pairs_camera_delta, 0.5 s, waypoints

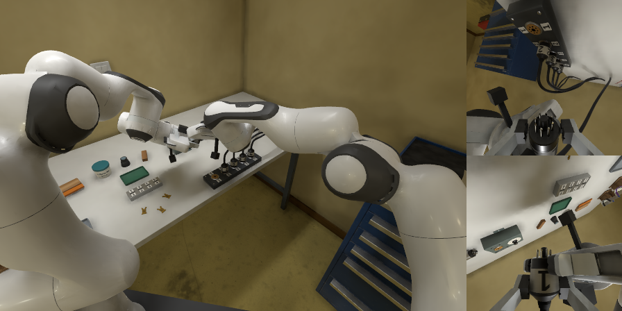R -146 -70 889, -81 28 52, -54 2 -84, 31. L -158 -52 897, 89 26 37, -25 -39 88, 39. Camera 1528, 0 -79 -61

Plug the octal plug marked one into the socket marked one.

R: position x=+1 y=-1 z=+0 rotation rx=+2.7 ry=-6.7 rz=-2.0 grip=-10 | L: position x=-1 y=+0 z=+1 rotation rx=-3.1 ry=+6.7 rz=+2.7
